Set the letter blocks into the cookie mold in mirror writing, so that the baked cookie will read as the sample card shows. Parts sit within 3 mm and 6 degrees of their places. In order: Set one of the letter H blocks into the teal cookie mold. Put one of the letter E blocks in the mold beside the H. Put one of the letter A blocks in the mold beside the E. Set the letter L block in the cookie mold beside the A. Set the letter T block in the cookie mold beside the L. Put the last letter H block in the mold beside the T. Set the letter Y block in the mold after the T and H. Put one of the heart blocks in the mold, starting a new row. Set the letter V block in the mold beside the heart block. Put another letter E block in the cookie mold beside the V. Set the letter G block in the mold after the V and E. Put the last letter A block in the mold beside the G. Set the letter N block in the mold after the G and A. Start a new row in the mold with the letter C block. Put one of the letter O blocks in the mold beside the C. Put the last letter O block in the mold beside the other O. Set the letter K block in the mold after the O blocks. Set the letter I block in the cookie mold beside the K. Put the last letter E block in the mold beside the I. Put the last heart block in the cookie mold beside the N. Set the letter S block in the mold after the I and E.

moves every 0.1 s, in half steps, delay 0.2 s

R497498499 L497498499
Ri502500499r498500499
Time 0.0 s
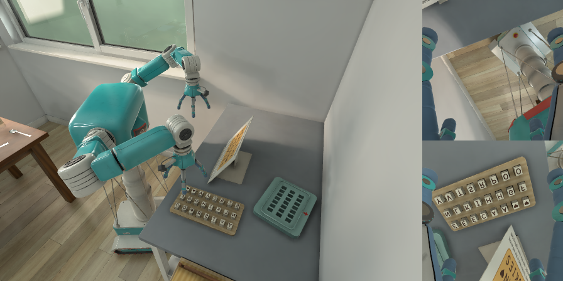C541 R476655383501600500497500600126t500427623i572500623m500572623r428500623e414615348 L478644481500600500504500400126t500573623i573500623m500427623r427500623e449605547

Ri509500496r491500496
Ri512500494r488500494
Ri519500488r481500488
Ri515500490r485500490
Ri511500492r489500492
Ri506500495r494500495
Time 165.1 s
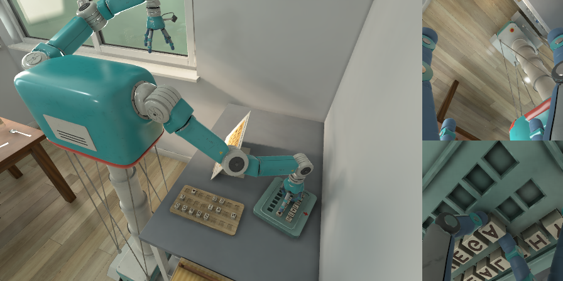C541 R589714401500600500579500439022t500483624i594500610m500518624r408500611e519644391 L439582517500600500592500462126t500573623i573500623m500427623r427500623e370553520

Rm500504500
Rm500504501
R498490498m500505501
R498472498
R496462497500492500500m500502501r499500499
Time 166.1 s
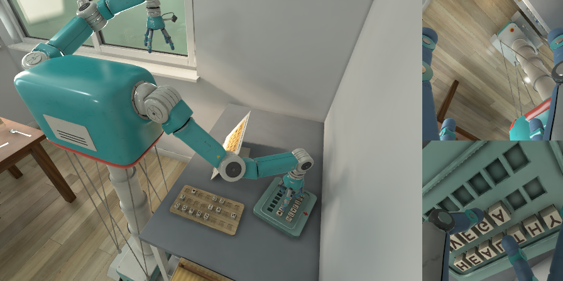C541 R587706400500600499589500455030t500479624i594500610m500522623r406500610e516646386 L439582517500600500592500462126t500573623i573500623m500427623r427500623e370553520

R444496482500462500500
R444498482500464502500r498500499
R446498482502464502500
R444498480502462500500
R444498482502462500500
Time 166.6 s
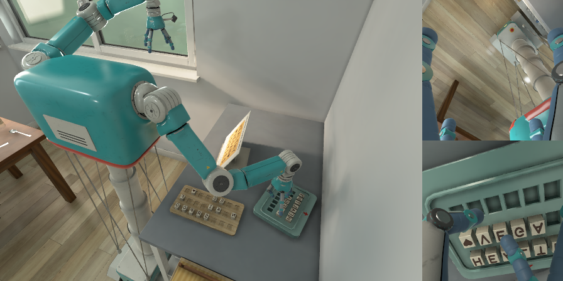C541 R573705396500600499599500488029t500479623i594500610m500521623r404500608e505652374 L439582517500600500592500462126t500573623i573500623m500427623r427500623e370553520

R444498482500462502500
R446498480500464502500
R444498482502464502500i503500497
R444498482502462500500
R444498482500462500500
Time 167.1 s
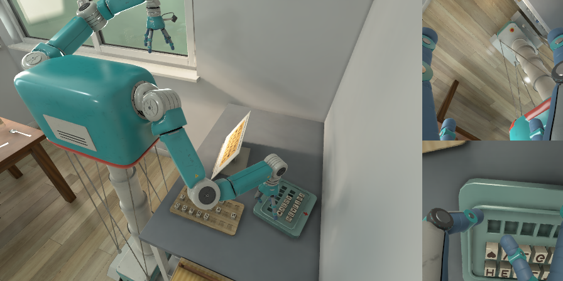C541 R558705391500600499597500523029t500479623i594500610m500521623r404500608e493653362 L439582517500600500592500462126t500573623i573500623m500427623r427500623e370553520

R444498480500462500500
R444498482502462502500
R446498482502464502500
R444496482500464500500
R444502482500462500500
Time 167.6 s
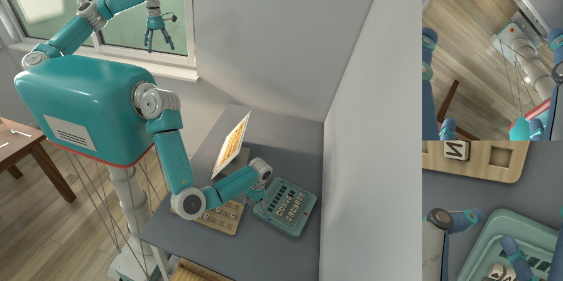C541 R543705386500600500583500556029t500479623i594500610m500521623r404500608e481649350 L439582517500600500592500462126t500573623i573500623m500427623r427500623e370553520

R444512480500462502500
R448520482502464502500
R454524483502464500500e464486481
R464524486500462500500e474488484
R475522490500462500500
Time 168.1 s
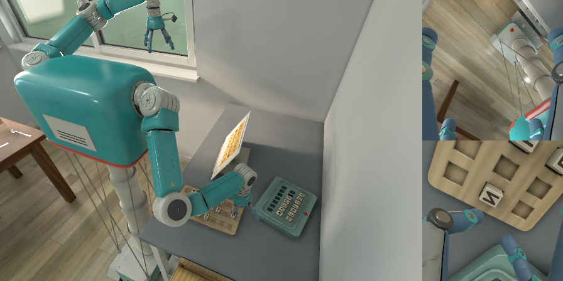C541 R528709381500600500556500583029t500479623i594500610m500521623r404500608e469643340 L439582517500600500592500462126t500573623i573500623m500427623r427500623e370553520

R486518496500470500500
hold
hold
hold
hold
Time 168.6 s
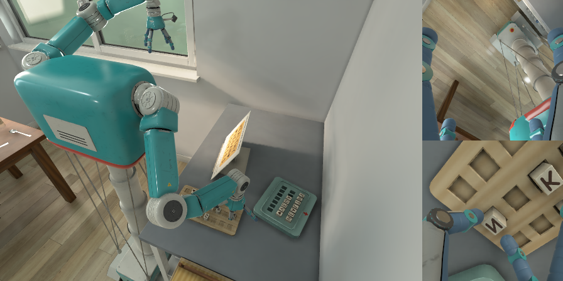C541 R524713380500600499538501592029t500479623i594500610m500521623r404500608e468641338 L439582517500600500592500462126t500573623i573500623m500427623r427500623e370553520

hold
hold
hold
R500496500
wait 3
R500504502
R499512504
R499518504
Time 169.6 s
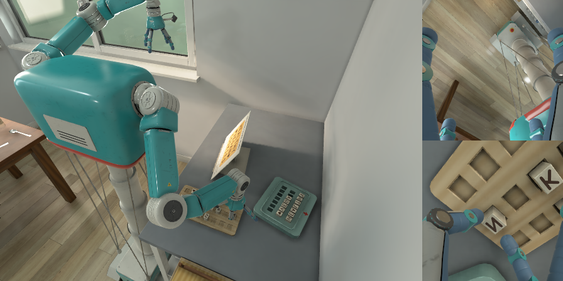C541 R525713380500600499539501592029t500479623i594500610m500521623r404500608e468641338 L439582517500600500592500462126t500573623i573500623m500427623r427500623e370553520

R500518500
R500510500
R500502500
hold
hold
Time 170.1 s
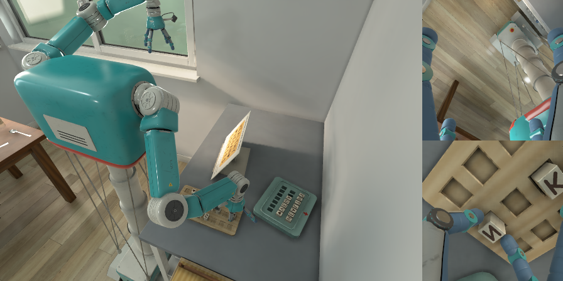C541 R525717380500600499539501592029t500479623i594500610m500521623r404500608e468643339 L439582517500600500592500462126t500573623i573500623m500427623r427500623e370553520

Rt500503500i502500498m500496500
Rt500504500m500495500
Rt500504500m500495500
Rt500504501m500496500
Rt500501500i502500498m500497499r501500501
Ri501500499r502500502
R500496500t500501499m500496499
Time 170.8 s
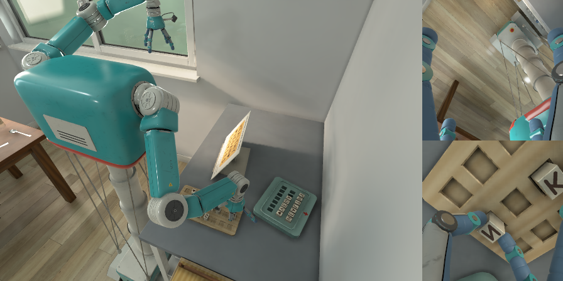C541 R525717380500600499539501592021t500483623i594500611m500517624r404500608e468643340 L439582517500600500592500462126t500573623i573500623m500427623r427500623e370553520

R500482500t500502499m500497499
R500466500500502500500m500498499
R506452501500514498500
R514448504500530498500i501500499
R527458510500538498500
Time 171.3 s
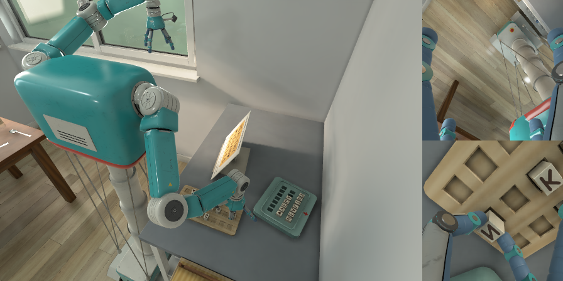C541 R525714380500600499539501592020t500483623i593500612m500516623r405500610e468642338 L439582517500600500592500462126t500573623i573500623m500427623r427500623e370553520

R538472516501538496500
R550482520501536496500
R556488520501538496500
R558492521501538496500
R558496521501538496500
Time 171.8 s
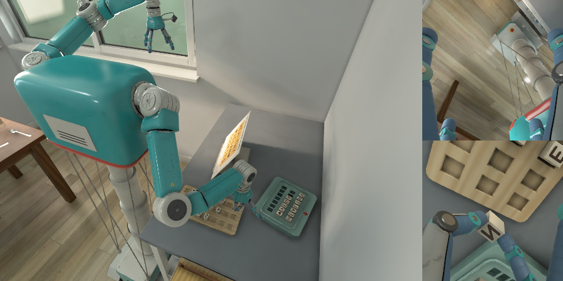C541 R533704384503600500566499575020t500483623i591500613m500516623r406500610e472645342 L439582517500600500592500462126t500573623i573500623m500427623r427500623e370553520

R557498523501536496500
R557498523501536496500
R557498523499538496500
R558498521499538496500
R560498521501538494500
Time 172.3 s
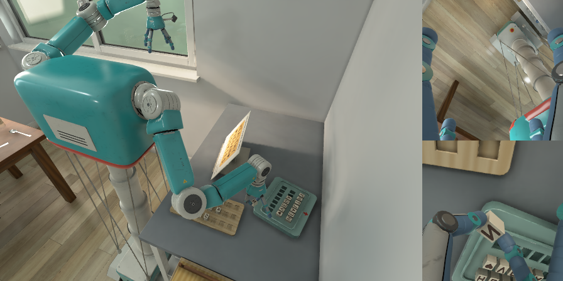C541 R548704390505600499587496548020t500483623i591500613m500516623r406500610e483651352 L439582517500600500592500462126t500573623i573500623m500427623r427500623e370553520

R558498521501538496500
R557498523501538496500
R557498523501536496500
R557498523501536496500
R560496521499538494500
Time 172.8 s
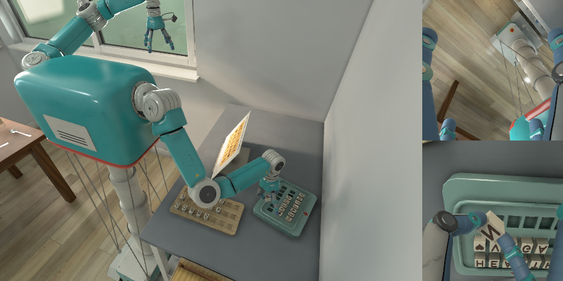C541 R566704396508600497599492511020t500483623i591500613m500516623r406500610e497654368 L439582517500600500592500462126t500573623i573500623m500427623r427500623e370553520

R558498521499538494500
R558498521501538496500
R557498523501538496500
R558498521501538496500
R550500520501536494500
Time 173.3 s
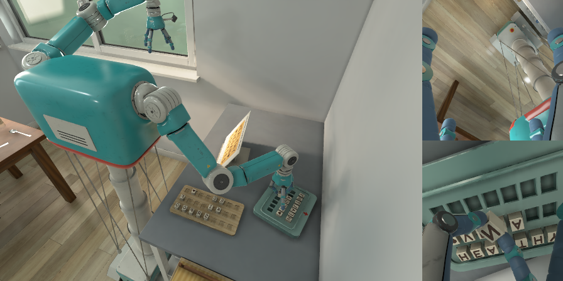C541 R580704401510599495597490479020t500483623i591500613m500516623r406500610e506653379 L439582517500600500592500462126t500573623i573500623m500427623r427500623e370553520

R542502516501536494500
R531510511501538496500
R519518505501536496500
R508526501498522498500
R502528500
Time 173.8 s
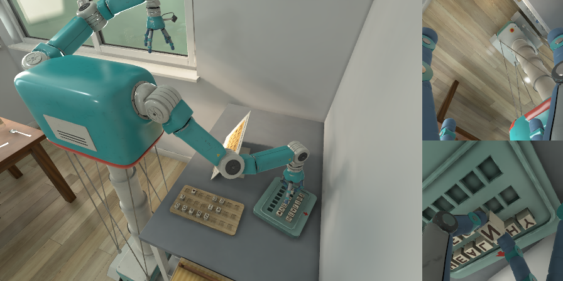C541 R592705406510599492584487447020t500483623i591500613m500516623r406500610e516647392 L439582517500600500592500462126t500573623i573500623m500427623r427500623e370553520

R500518500500500498500
hold
hold
hold
R497504495502500502500
